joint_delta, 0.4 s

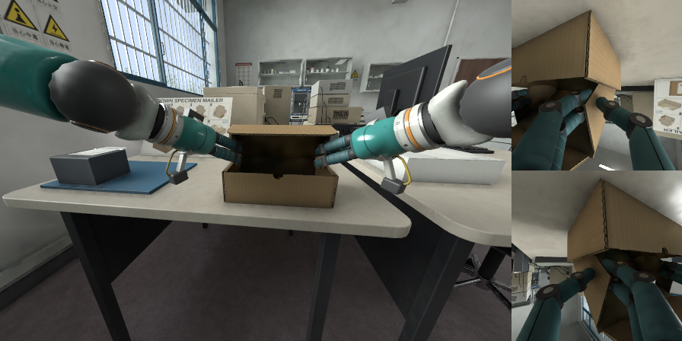R joints 121 71 -119 130 -11 -46 26, 559 -96 101, 76 48 -44, -53 85 0, 5, tips 0 -11 144, 12 14 148, -12 7 145. L joints 89 75 -81 133 3 -50 -1, 556 111 102, 80 -41 -44, 47 88 1, 0, tips 0 7 145, 12 -12 147, -12 -6 146. Torso joints 372. Base. Head 7 18. Camera 186 11 188, 94 11 -31, 12 -99 0

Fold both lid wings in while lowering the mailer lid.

R502497500496502506499557t500462499i500525498m500531501 L503496499493505509497500t500492497i500516492m500507497 B500500500 E500500
